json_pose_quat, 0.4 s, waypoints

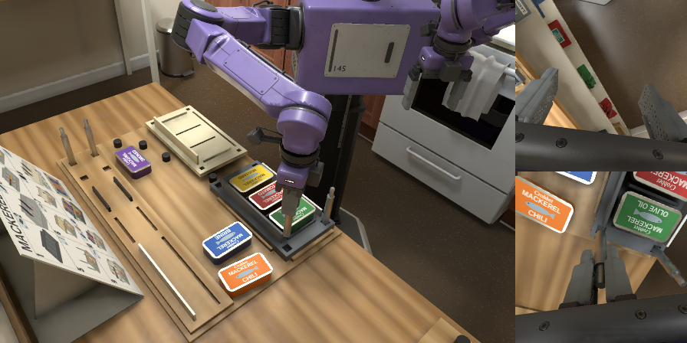R 565 -227 159, -1 -1 -100, -93 37 0, 15. L 346 98 258, 0 0 -100, 0 100 0, 94. Base. Camera 1132 -341 757, -74 6 -67, 4 100 4
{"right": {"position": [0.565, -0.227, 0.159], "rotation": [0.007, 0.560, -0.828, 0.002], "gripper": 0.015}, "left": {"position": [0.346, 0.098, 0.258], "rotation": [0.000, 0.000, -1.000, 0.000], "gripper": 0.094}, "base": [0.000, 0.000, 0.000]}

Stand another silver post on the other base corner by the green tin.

{"right": {"position": [0.568, -0.223, 0.124], "rotation": [0.002, 0.560, -0.828, 0.002], "gripper": 0.000}, "left": {"position": [0.345, 0.097, 0.258]}, "base": [0.000, 0.000, 0.001]}
